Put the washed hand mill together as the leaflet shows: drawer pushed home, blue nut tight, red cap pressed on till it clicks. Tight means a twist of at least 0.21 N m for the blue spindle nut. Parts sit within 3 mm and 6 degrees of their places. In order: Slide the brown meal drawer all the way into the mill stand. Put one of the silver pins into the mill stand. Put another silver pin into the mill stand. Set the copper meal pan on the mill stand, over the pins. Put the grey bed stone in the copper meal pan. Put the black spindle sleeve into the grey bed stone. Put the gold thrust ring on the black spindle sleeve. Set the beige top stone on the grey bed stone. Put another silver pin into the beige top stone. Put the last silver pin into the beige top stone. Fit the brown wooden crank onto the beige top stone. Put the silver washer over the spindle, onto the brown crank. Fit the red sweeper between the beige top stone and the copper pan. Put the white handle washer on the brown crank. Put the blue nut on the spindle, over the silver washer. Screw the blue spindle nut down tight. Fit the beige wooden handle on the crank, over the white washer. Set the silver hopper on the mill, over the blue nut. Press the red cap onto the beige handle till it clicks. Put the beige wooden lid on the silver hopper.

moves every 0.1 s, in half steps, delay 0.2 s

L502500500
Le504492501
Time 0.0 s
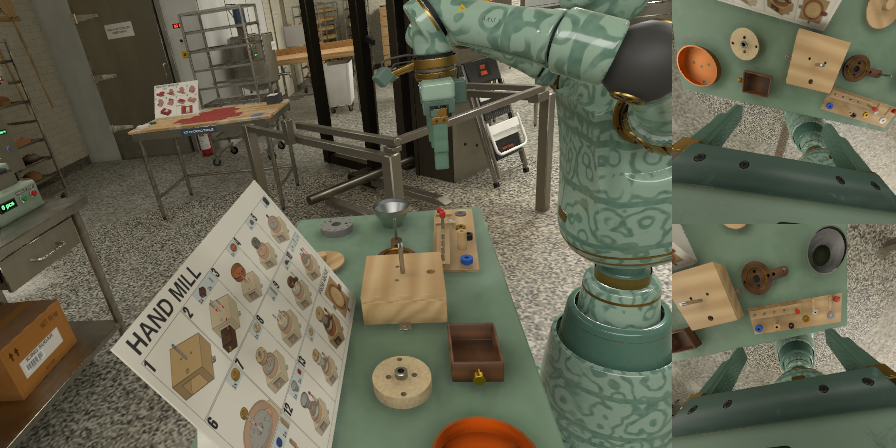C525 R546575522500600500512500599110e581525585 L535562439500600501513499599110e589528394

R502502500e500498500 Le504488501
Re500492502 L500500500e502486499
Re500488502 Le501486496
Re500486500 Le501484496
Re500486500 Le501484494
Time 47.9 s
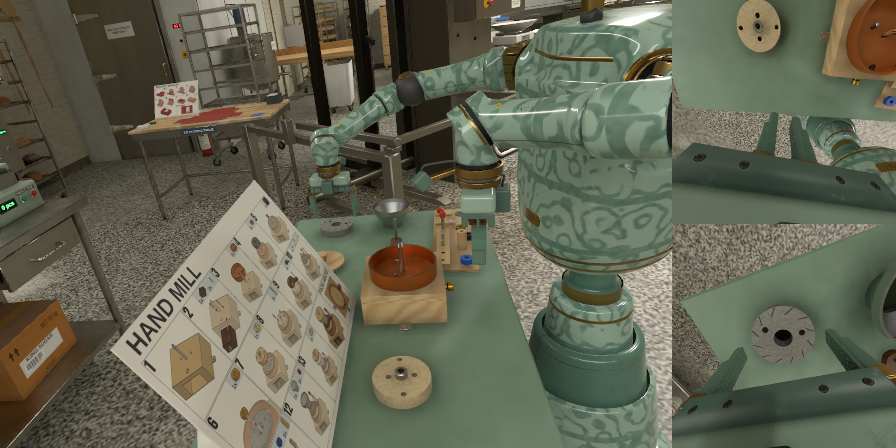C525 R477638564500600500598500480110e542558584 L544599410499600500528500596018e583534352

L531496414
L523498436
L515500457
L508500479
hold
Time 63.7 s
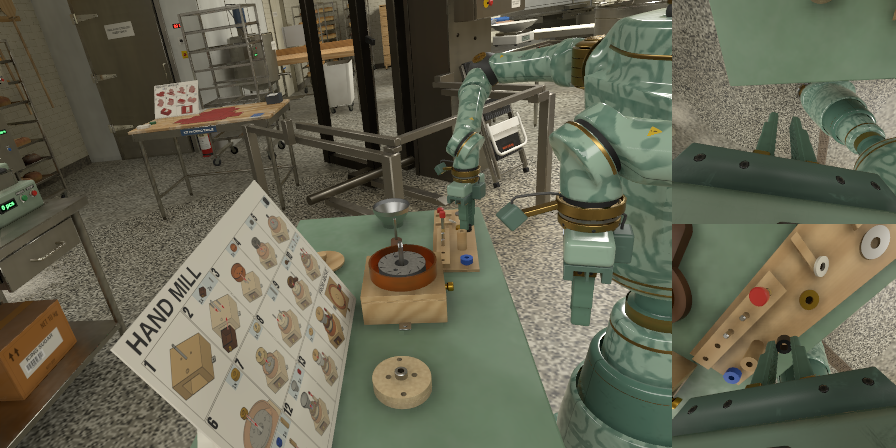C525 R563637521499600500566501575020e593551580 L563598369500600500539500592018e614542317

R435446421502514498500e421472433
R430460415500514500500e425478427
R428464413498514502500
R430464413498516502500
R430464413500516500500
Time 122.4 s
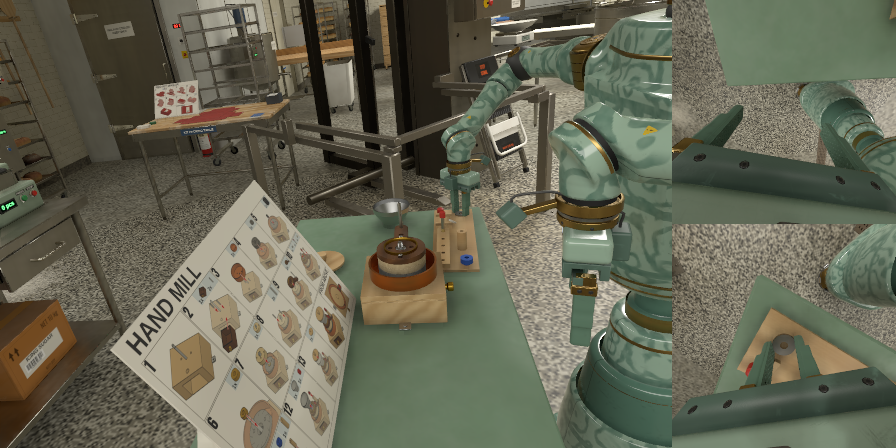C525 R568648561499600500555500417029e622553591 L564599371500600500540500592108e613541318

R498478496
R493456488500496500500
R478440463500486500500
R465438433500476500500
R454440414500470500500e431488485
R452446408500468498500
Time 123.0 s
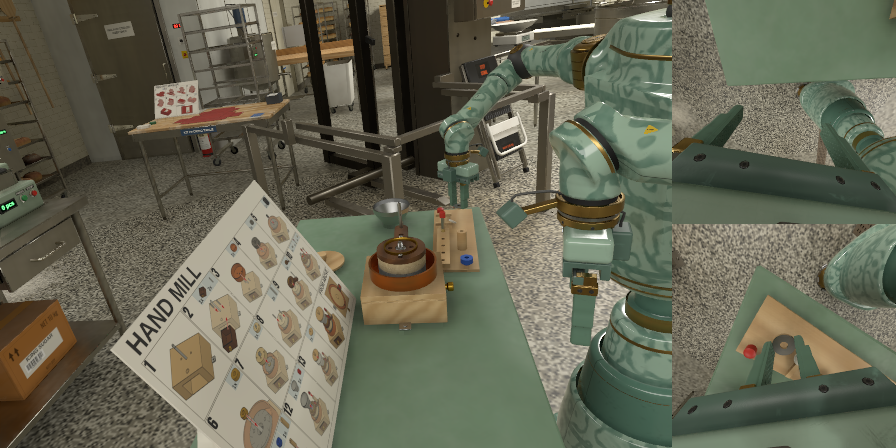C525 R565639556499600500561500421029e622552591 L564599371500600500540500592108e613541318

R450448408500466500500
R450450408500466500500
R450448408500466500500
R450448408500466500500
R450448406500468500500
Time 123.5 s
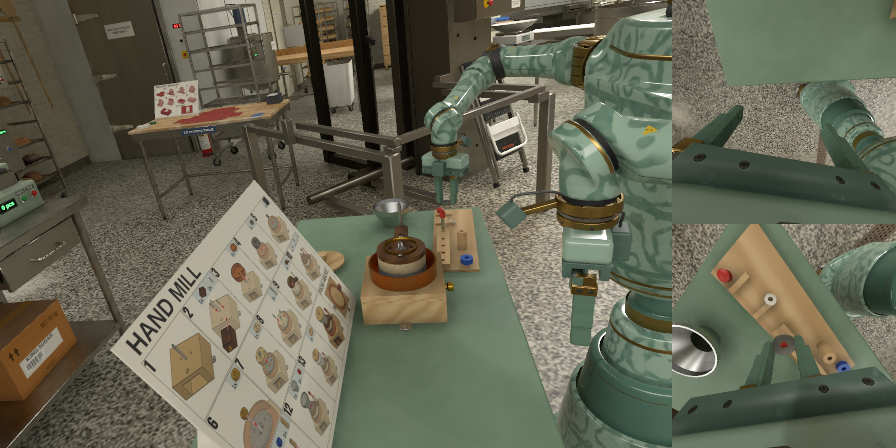C525 R553625532500600500581501442029e602548585 L564599371500600500540500592108e613541318

R452448408498468500500
R450446406498466500500
R450448408500466500500
R450448408500468502500
R450448408498468502500
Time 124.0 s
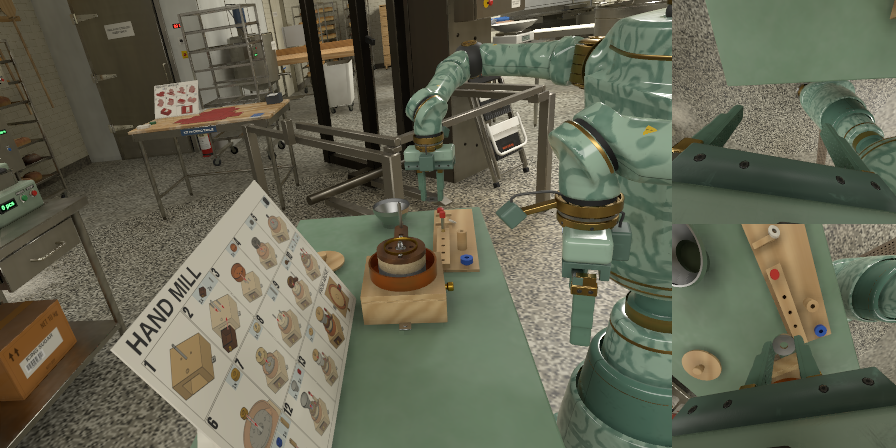C525 R540611508500600500595500469029e581543570 L564599371500600500540500592108e613541318

R452448408498466502500
R452448408500466500500
R450448406500468500500
R450454406500468502500
R452480408500468502500
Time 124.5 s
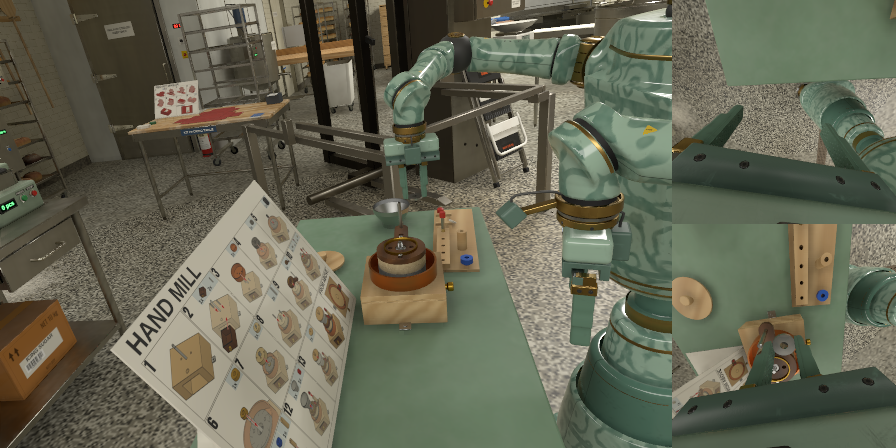C525 R526596481501600500600499501029e564533542 L564599371500600500540500592108e613541318

R454514416498468502500
R470554443498478502500
R483576475500490502500
R496570494
R500548502
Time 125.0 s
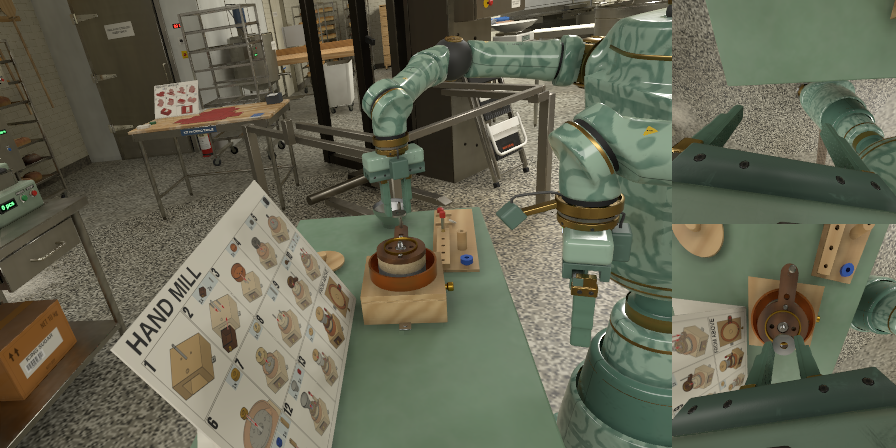C525 R517600463500600500597500523029e558535523 L564599371500600500540500592108e613541318

R502526502
R500510502
R500504502
hold
hold
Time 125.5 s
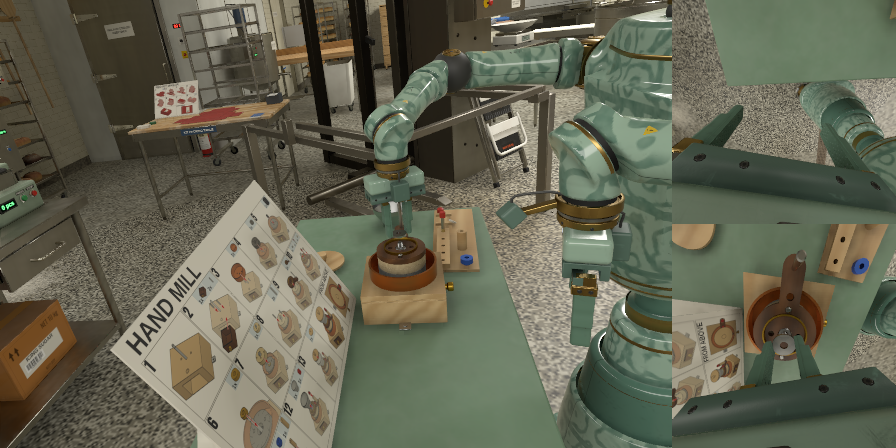C525 R516609463500600500597500523029e557541521 L564599371500600500540500592108e613541318

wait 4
R502508500498500500500
R504516500
R504518500498500500500
R502514500
R500514500
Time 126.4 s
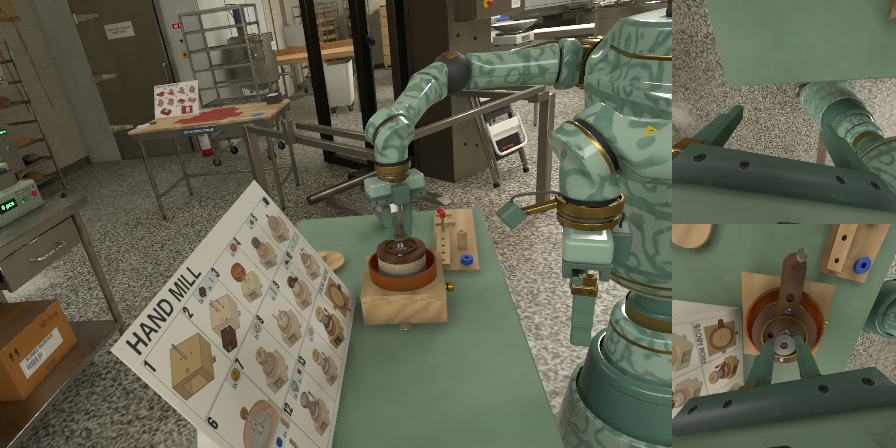C525 R516611463500600500597500523029e557543522 L564599371500600500540500592108e613541318

R500514500
R502514500
R502514500
R502510500
hold
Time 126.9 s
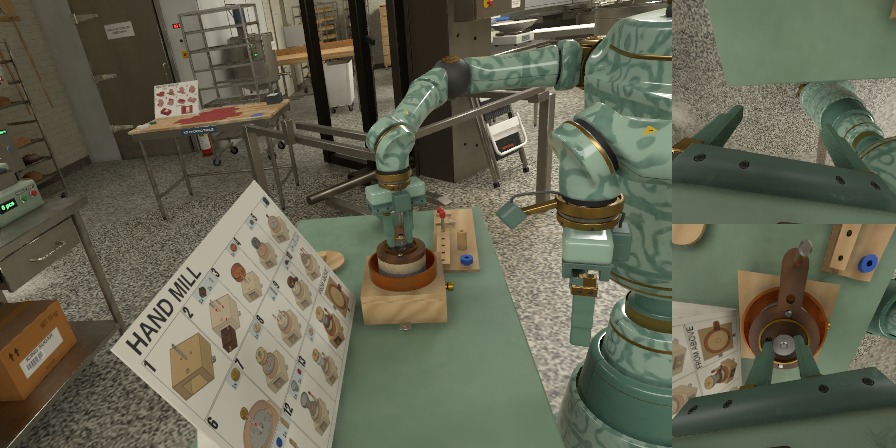C525 R516615463500600499597500523029e557545522 L564599371500600500540500592108e613541318

hold
hold
R502500500500500500510
hold
hold
R500498500
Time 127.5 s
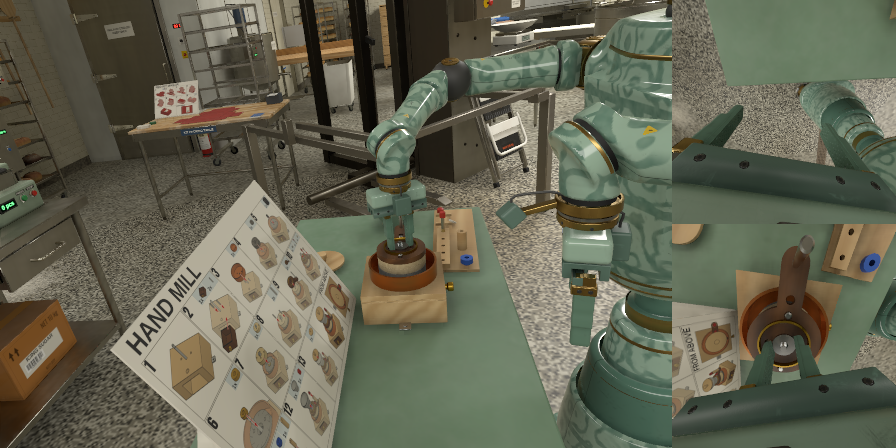C525 R516616463500600499597501523033e557546522 L564599371500600500540500592108e613541318

hold
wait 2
R500476500
R500450502
R502420504
R507402512500500500491
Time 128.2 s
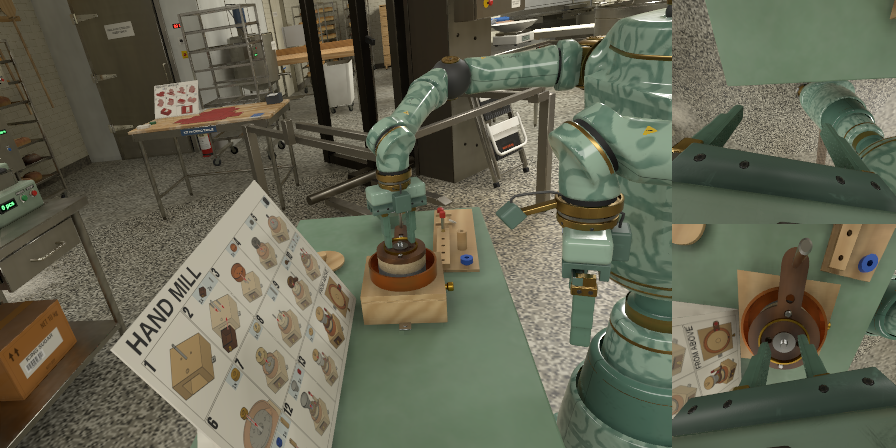C525 R516613463500600499597501523039e557545522 L564599371500600500540500592108e613541318

R520408537500502500500
R533434567500504500500
R544476590500506498500
R550512600500508498500
R552532602502508498500
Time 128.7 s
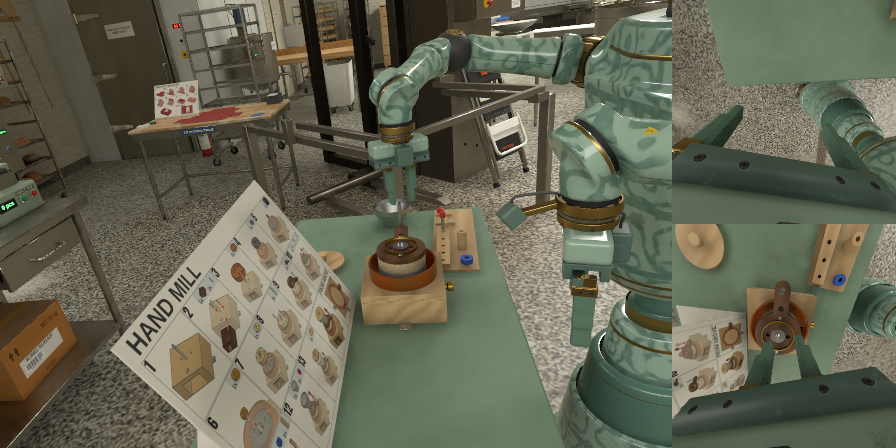C525 R521593473499600499598502522030e560532531 L564599371500600500540500592108e613541318

R552538600502508498500
R552540600500508498500
R552540602500508498500
R550538602502506498500
R552540602502506498500
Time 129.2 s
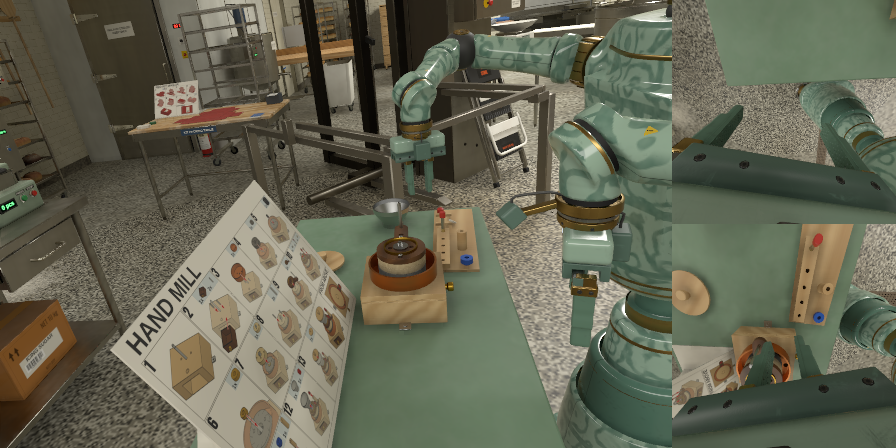C525 R534602499499600499599501515030e571534557 L564599371500600500540500592108e613541318

R552540602502508500500
R550542598500508500500
R544552584500506498500
R535562565502504498500
R520558539
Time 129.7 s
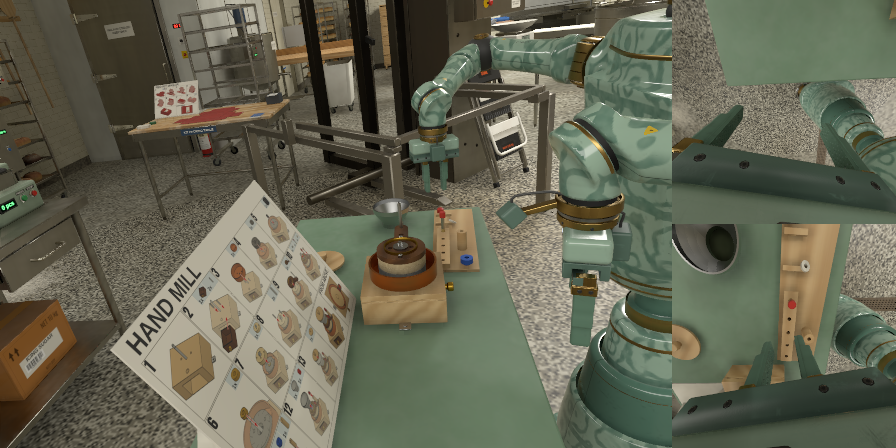C525 R546612524499600499600501508030e591540578 L564599371500600500540500592108e613541318

R509544516
R502526504
R502512502
R500504500
hold
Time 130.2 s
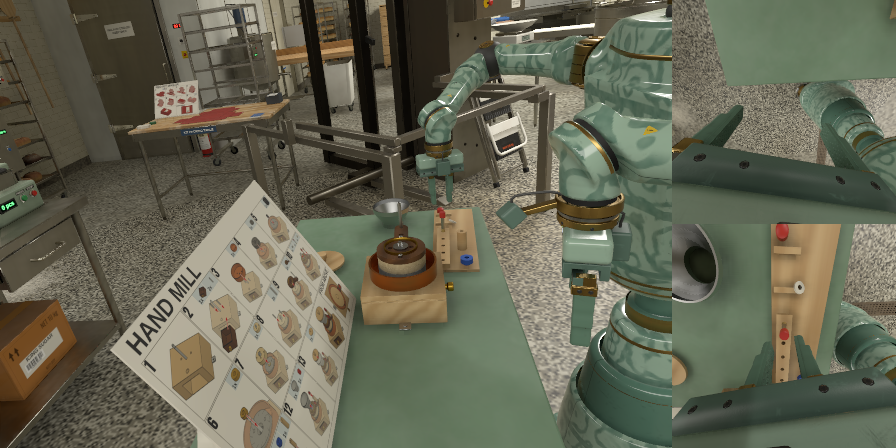C525 R550624532500600500600500507030e597546582 L564599371500600500540500592108e613541318

hold
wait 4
R502512500500502500500
R502524500
R502534502
R502536500
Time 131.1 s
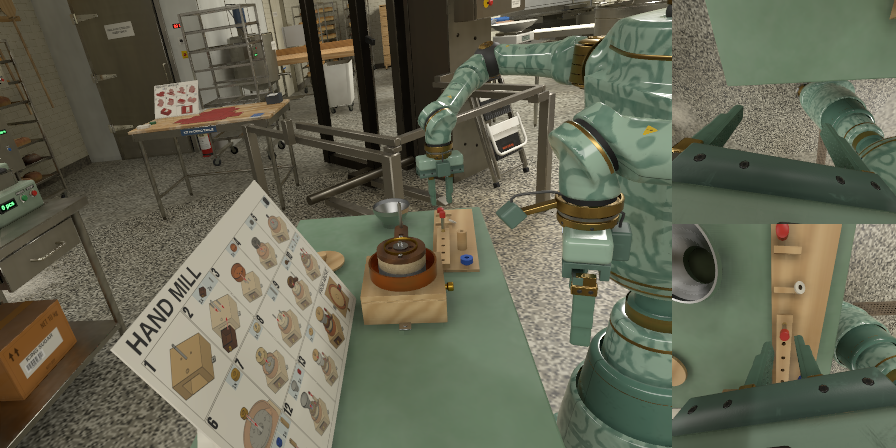C525 R550625531499600500600501507030e597546582 L564599371500600500540500592108e613541318

R502530500
R502518500
R500508500
hold
hold
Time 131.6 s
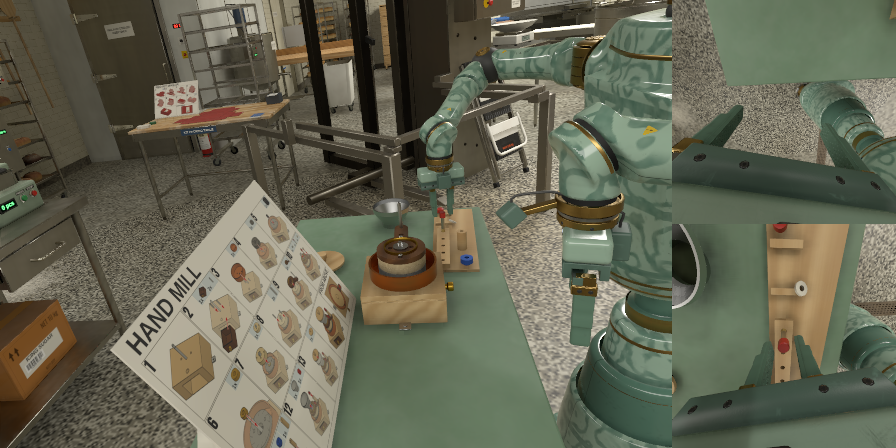C525 R550633532500600500600500506030e595550581 L564599371500600500540500592108e613541318

R502498500500500500477
hold
hold
hold
R500500500
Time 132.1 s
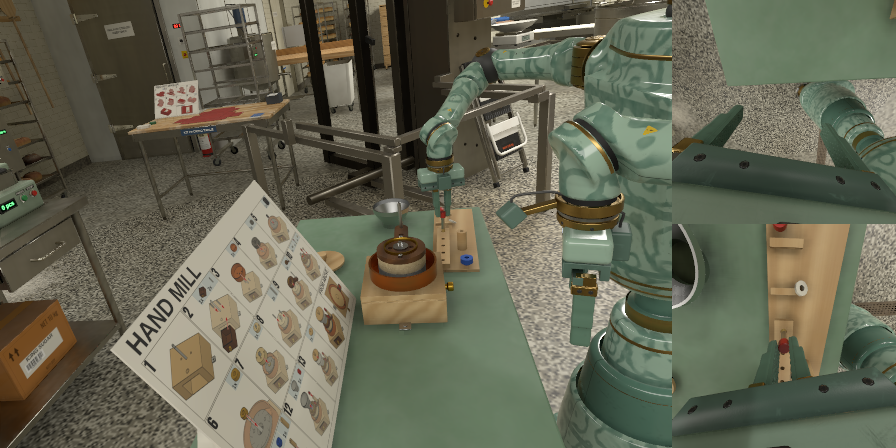C525 R550633532500600500600500506015e595550581 L564599371500600500540500592108e613541318

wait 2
R500478500
R498452496
R485428477
R474418453
R461416434
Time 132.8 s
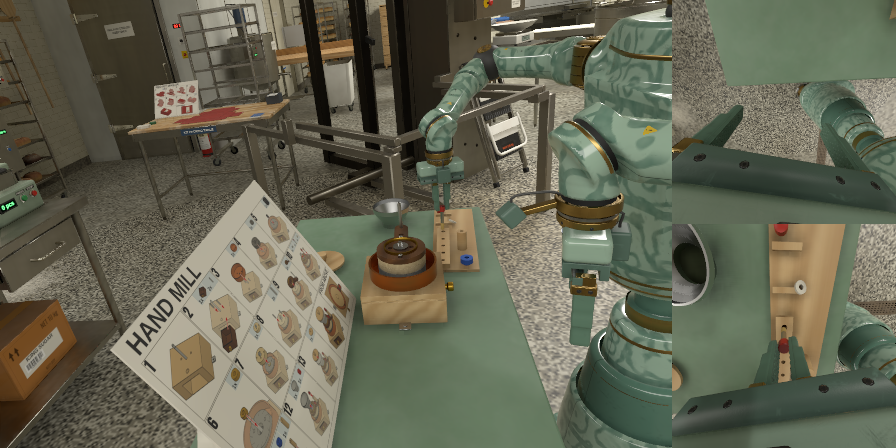C525 R550627531499600500600501506015e596548581 L564599371500600500540500592108e613541318

R455422426e440460455
R453426422e435458443
R453426422
R453426422
R453426422
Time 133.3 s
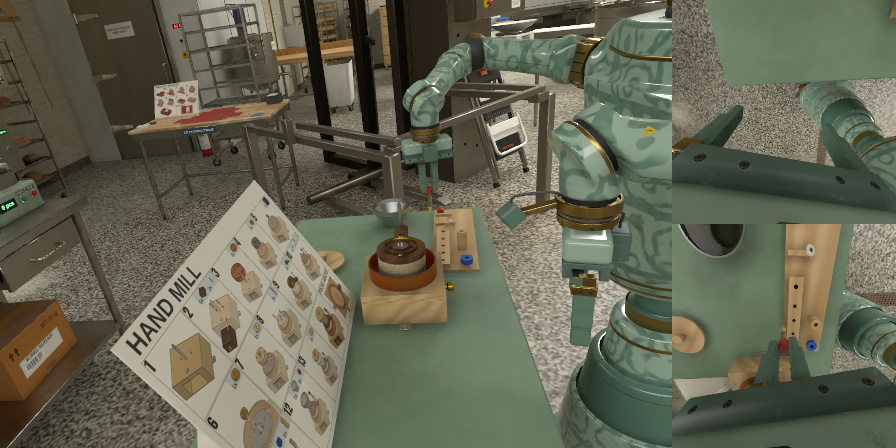C525 R539606513500600500600500506015e583539572 L564599371500600500540500592108e613542318

R453426422
R453426422
R452428420
R454442420
R459490430
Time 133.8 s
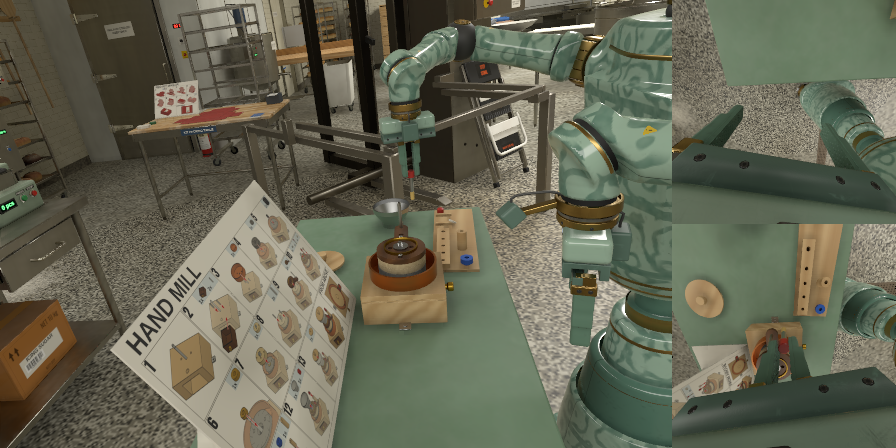C525 R527587493500600500600500506015e570528553 L564599371500600500540500592108e613541318

R465538441
R479566467
R491566488
R500550502
R502526504
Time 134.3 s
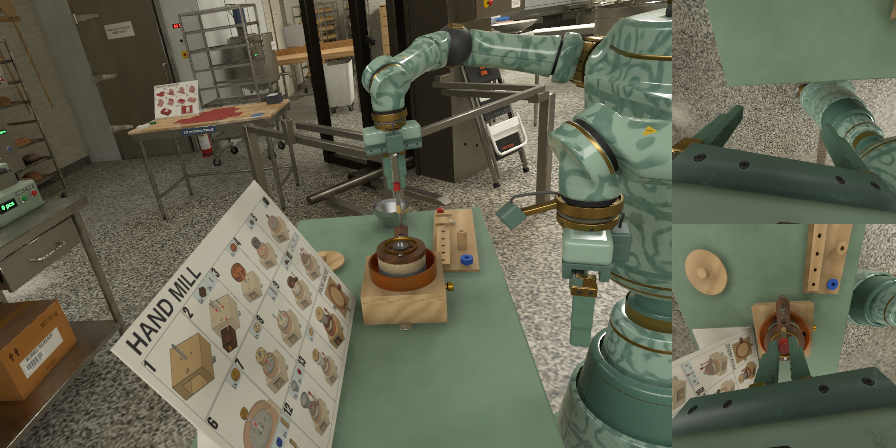C525 R518591478500600500600500506015e562529536 L564599371500600500540500592108e613541318

R502510502
R502504500
hold
hold
hold
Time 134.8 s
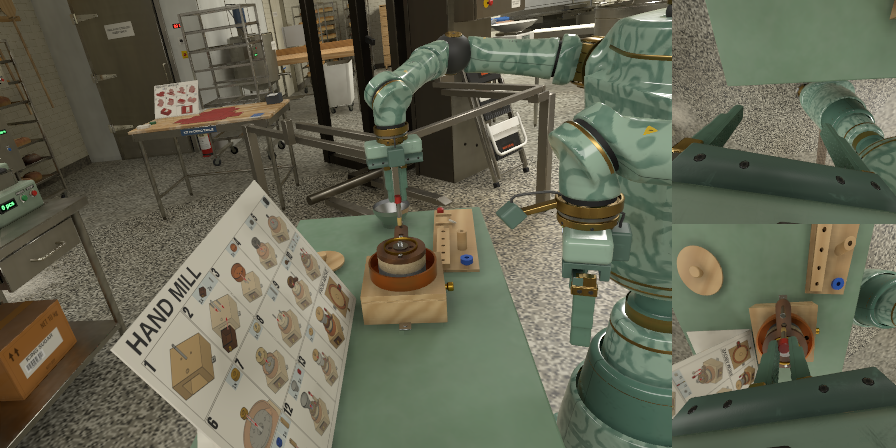C525 R518596478500600500600500506015e561533536 L564599371500600500540500592108e613541318

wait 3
R500514500
R500528498500500498500
R502528498
R502520500
R502516502
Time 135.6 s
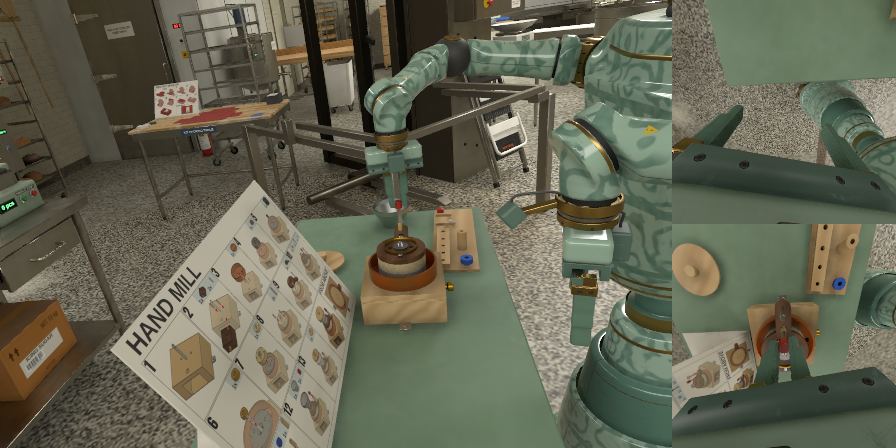C525 R518600478501600500600499506015e561535536 L564599371500600500540500592108e613541318

R500516502
hold
R500502500
hold
hold
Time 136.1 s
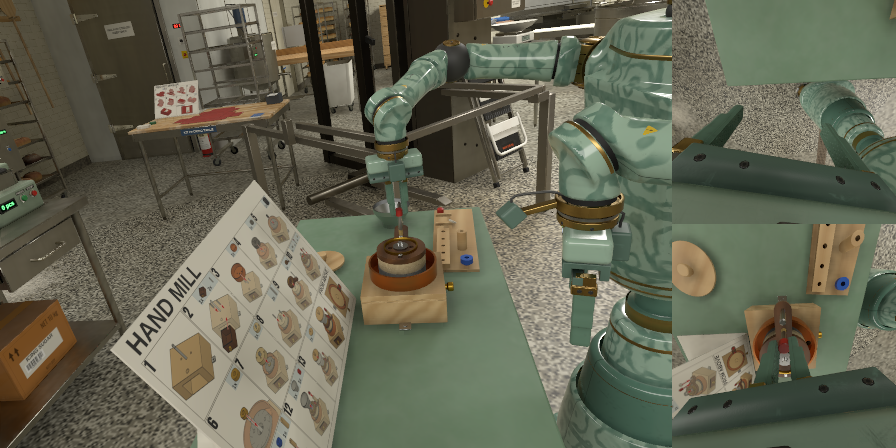C525 R518604478501600500600499506015e561538536 L564599371500600500540500592108e613541318

R500514500
R500530500
R502546500
R502548500
R502540500
R500526502
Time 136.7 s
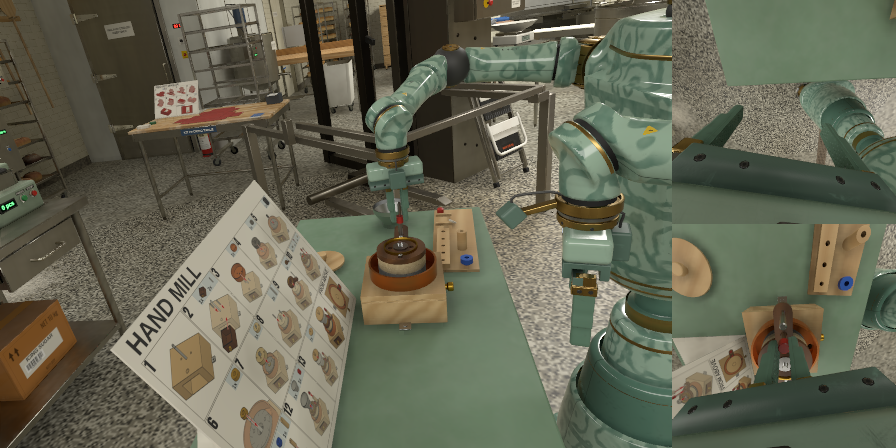C525 R518611478501600500600499506015e560542535 L564599371500600500540500592108e613541318

R500512502
hold
hold
R502500500500500500511
hold
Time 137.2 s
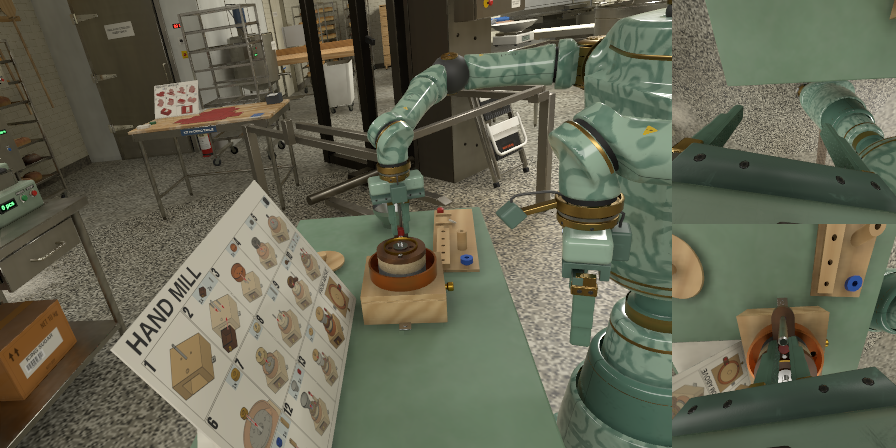C525 R518616478501600500600499506015e560544535 L564599371500600500540500592108e613541318

hold
R500498500
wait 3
R502476500
R502450500
R502418504498502502500
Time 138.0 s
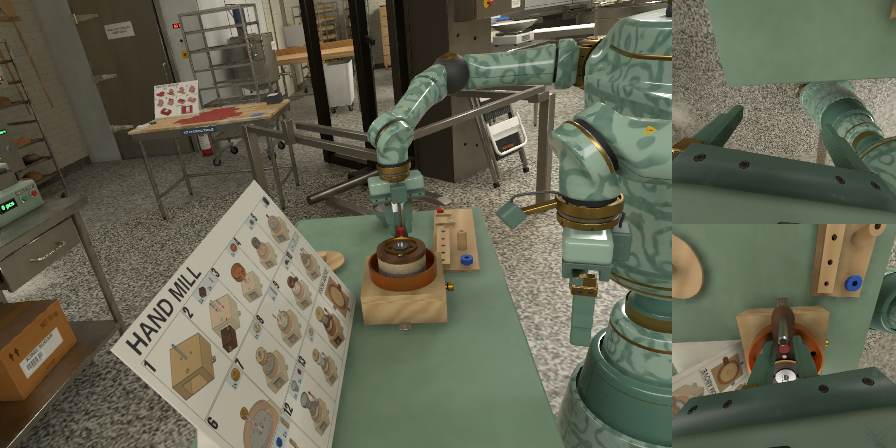C525 R518616478501600500600499506026e560544535 L564599371500600500540500592108e613541318

R504402510498504502510
R517418527496514506500
R530450549494526510500
R539494564493534512500
R541526570493536514500
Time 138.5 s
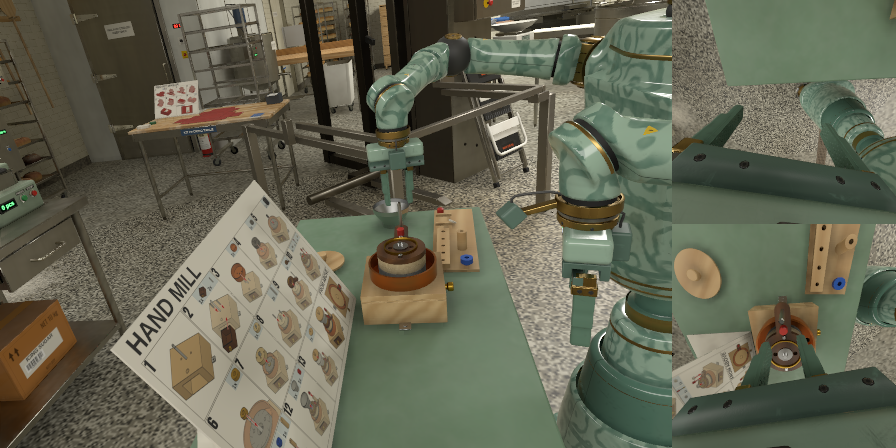C525 R520597480498600498600502502036e563534540 L564599371500600500540500592108e613541318

R545548570491536514500
R543552568489536515500
R543552568489536513500
R545552570487536513500
R545552570487534513500
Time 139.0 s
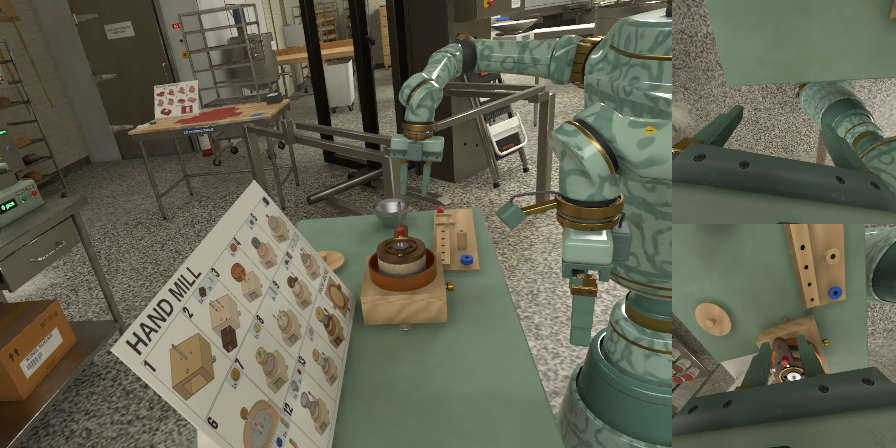C525 R530603498483598493594514470036e575539564 L564599371500600500540500592108e613541318

R543552568485534513500
R543550568483534513500
R543550568482534511500
R543550570482534511500
R543550568480532511500
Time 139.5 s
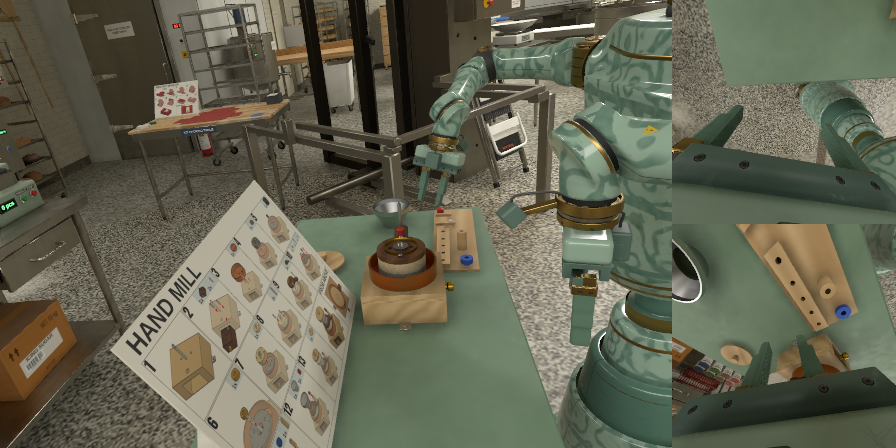C525 R540617516469594487578518440036e597550582 L564599371500600500540500592108e613541318

R543550568480532511500
R543548568478532511500
R543548566478530511500
R541546564478528509500
R532538555482524507500
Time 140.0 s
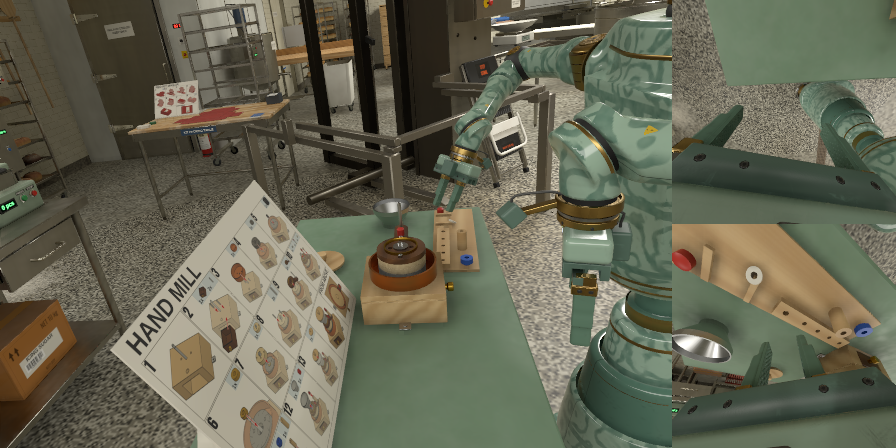C525 R551630534455588483555512417036e623552591 L564599371500600500540500592108e613541318

R524528541486518507500
R515518525490512504500
R511508512
R504502504498502500500
R500500502
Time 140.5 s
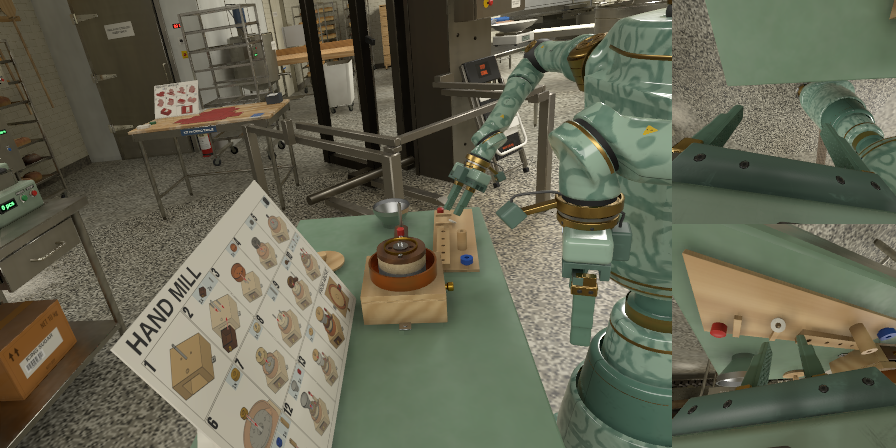C525 R559639547446582479538501407036e635550592 L564599371500600500540500592108e613541318

hold
R500500500
hold
hold
hold
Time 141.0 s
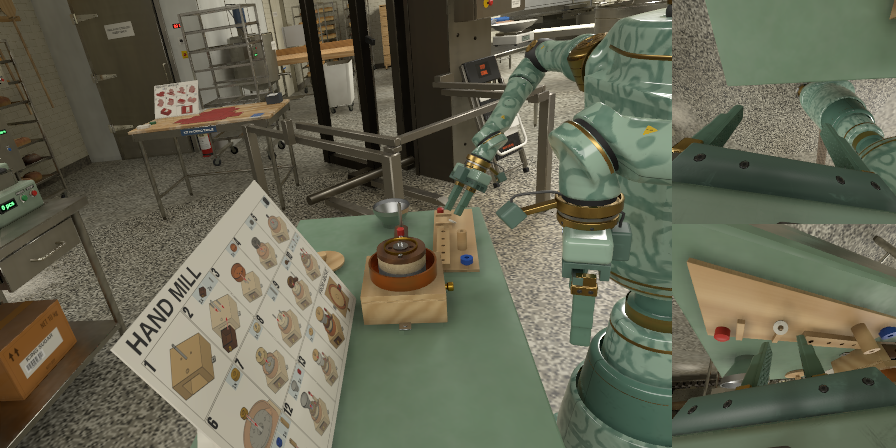C525 R559639547446581479537501407036e635550592 L564599371500600500540500592108e613541318

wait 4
R500516502
R502532504498500500500
R502530502
R502520502
R502512500
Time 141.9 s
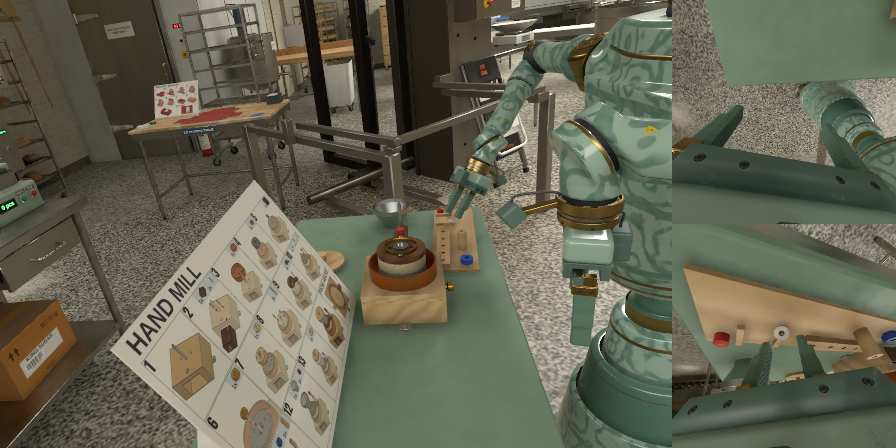C525 R559643548446581479537500407036e633551592 L564599371500600500540500592108e613541318

R500506502500500500500
hold
hold
R502500500500500500477
hold
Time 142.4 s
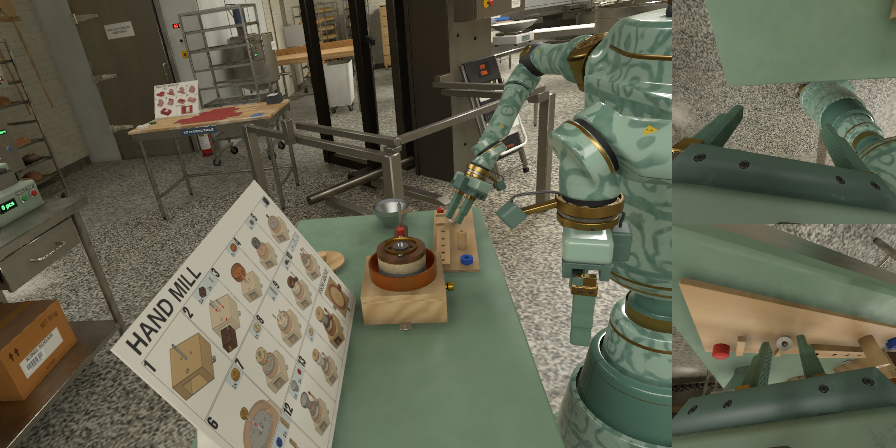C525 R559646548446581478537499407036e632552592 L564599371500600500540500592108e613541318

hold
hold
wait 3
R500500500500500500523
hold
hold
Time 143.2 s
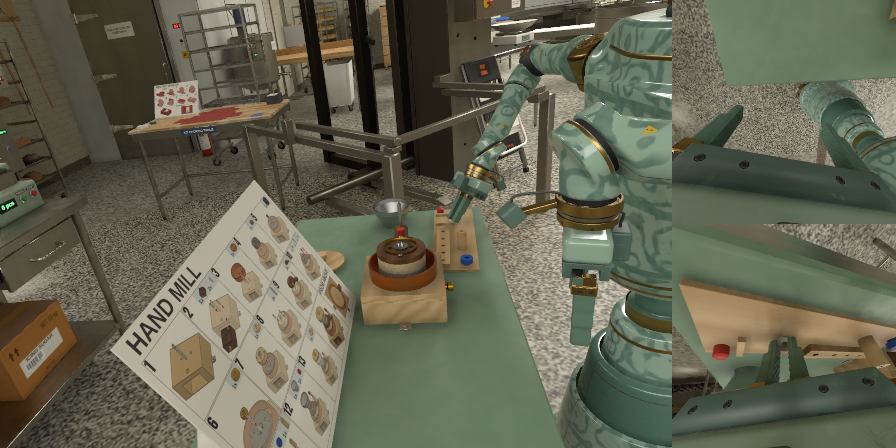C525 R559646548446581478537499407013e632552592 L564599371500600500540500592108e613541318

hold
R502498500
R502486500
R500470500
R500466500
R500472500
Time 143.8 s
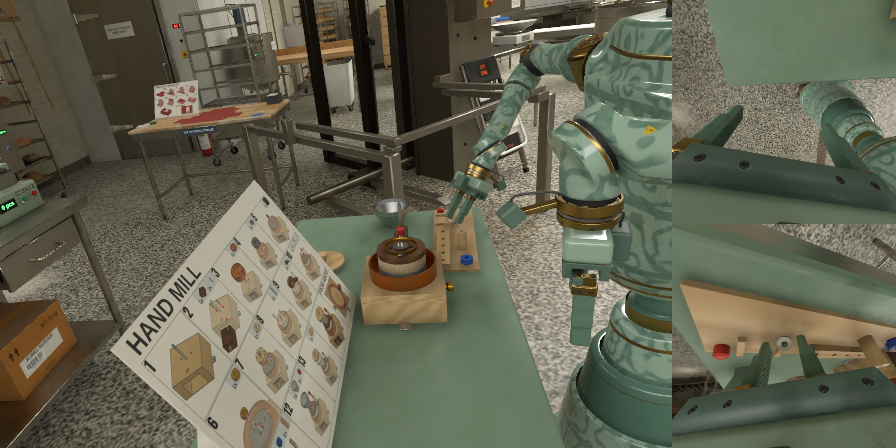C525 R559645548446581478537499407036e632552592 L564599371500600500540500592108e613541318

R500482500
hold
hold
hold
hold
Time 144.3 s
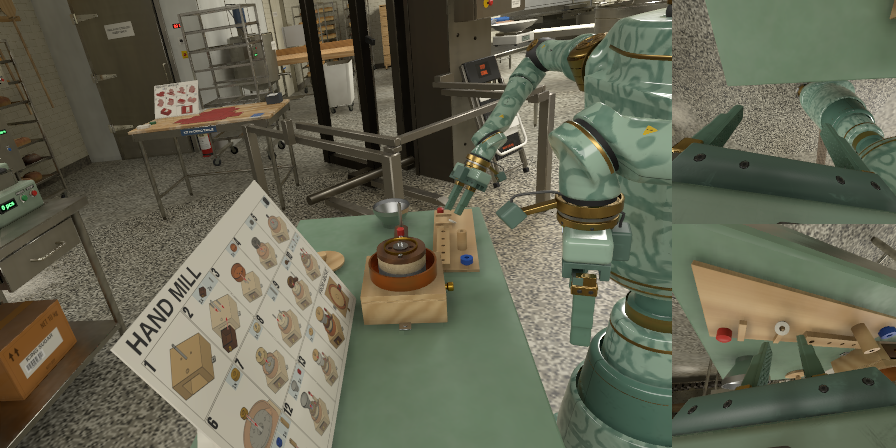C525 R559639548446581478537499407036e636549592 L564599371500600500540500592108e613541318

hold
R500516498
R500532496500500502500
R500532498
R500520500498500500500
R502512502
R502506502
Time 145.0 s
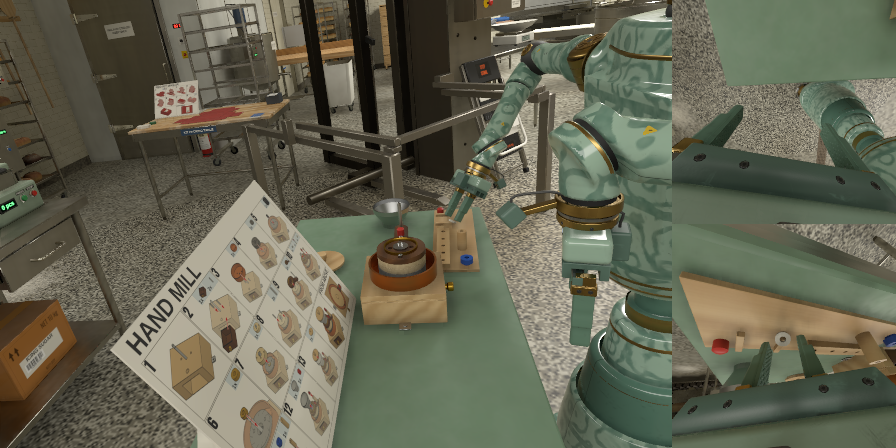C525 R559645548446581477537499407036e632552592 L564599371500600500540500592108e613541318

R500502500
hold
R500500500500500500477
hold
hold
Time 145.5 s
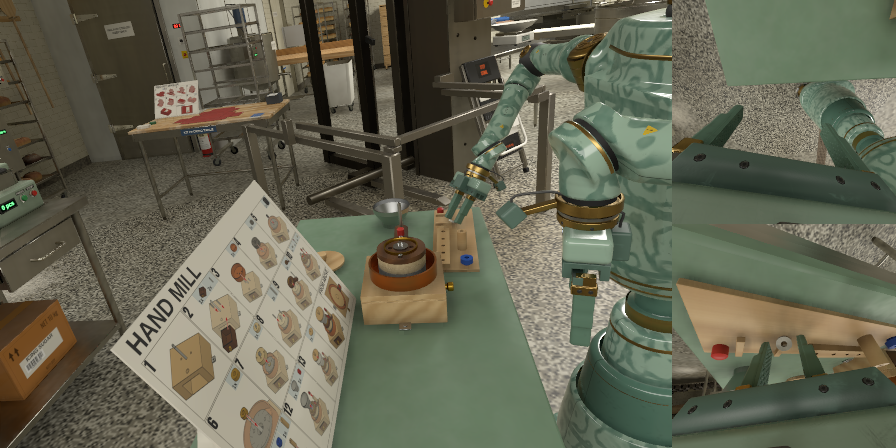C525 R559646548446581477537499407034e632552592 L564599371500600500540500592108e613541318

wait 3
R502498500500500500504
R500496500
R498480496502500500500
R491458488504498500500
R477442467512490495500
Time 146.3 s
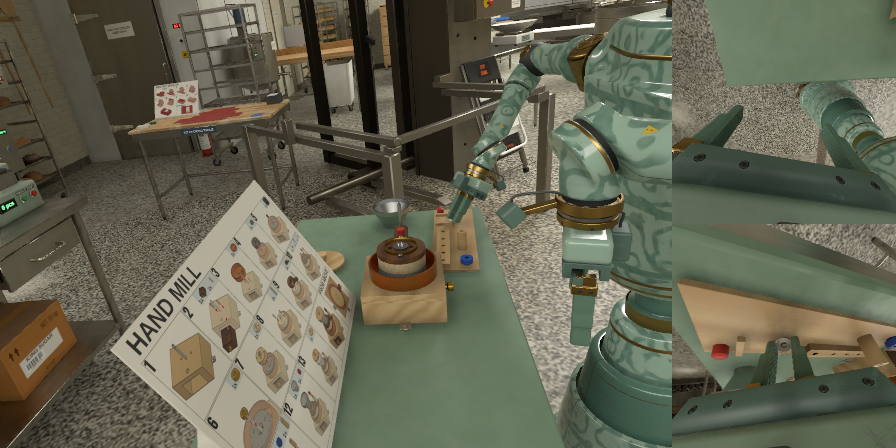C525 R559646548446581477537499407020e632552592 L564599371500600500540500592108e613541318

R462434444518480489500
R451436428521474485500e426508495
R449440422521472483500e397500484
R447440422523470485500
R449440422521470483500
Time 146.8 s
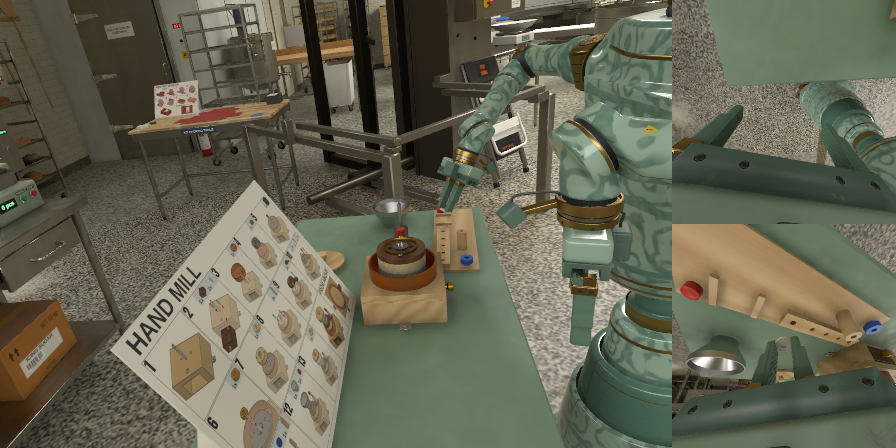C525 R551630535455588481550507414020e626552591 L564599371500600500540500592108e613541318

R451442426519472483500
R470464453512482489500
hold
hold
R502500502
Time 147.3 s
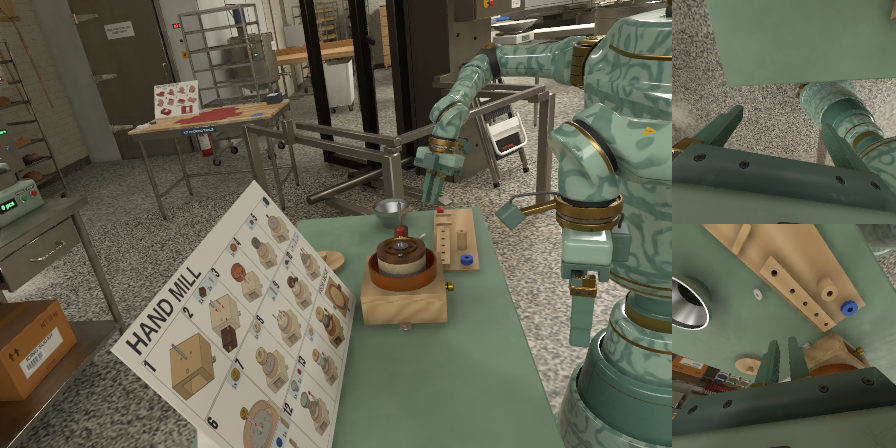C525 R540618519470595487569512429014e598547583 L563599371500600500540500592108e613541318

hold
hold
R498508508500506496522
R497520518500512490500
R493534528501522482500
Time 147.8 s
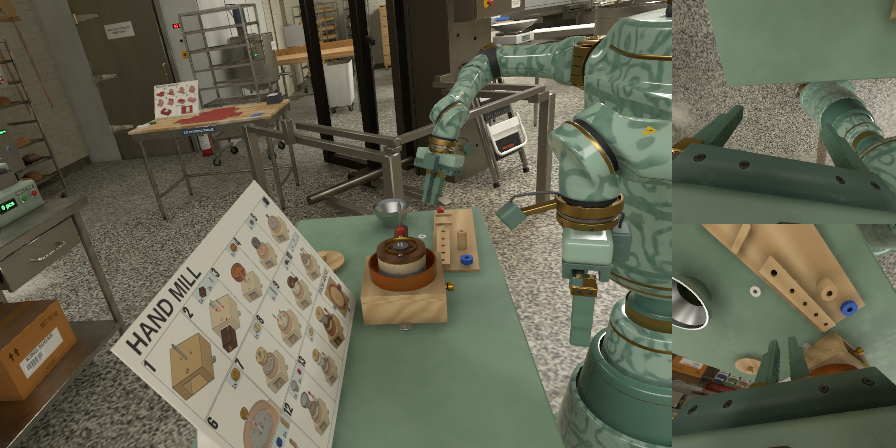C525 R540618519470595487569512428014e598547583 L564599371500600500540500592108e613541318

R492544536503528478500
R490548540503530478500
R490550542505532478500
R490548542507532478500
R492548538507530480500
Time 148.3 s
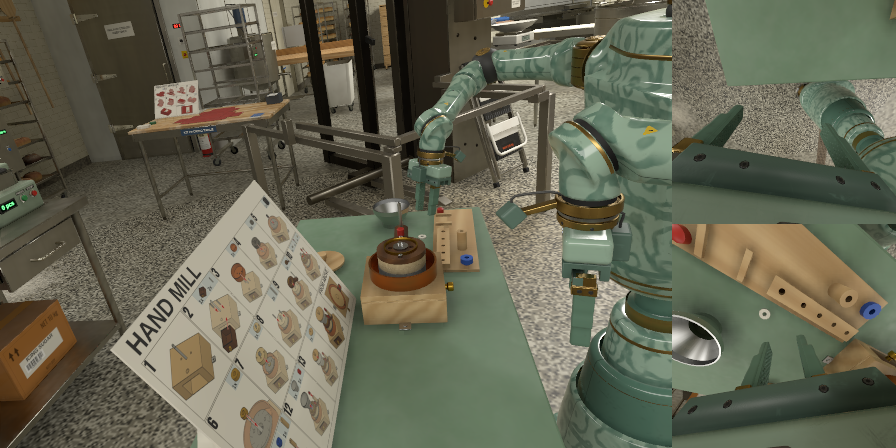C525 R537630529487599494550502413036e593551580 L564599371500600500540500592108e613541318

R493548530505524484500
R495548522504518490500
R498534510
R500520504502504498500
R500508502
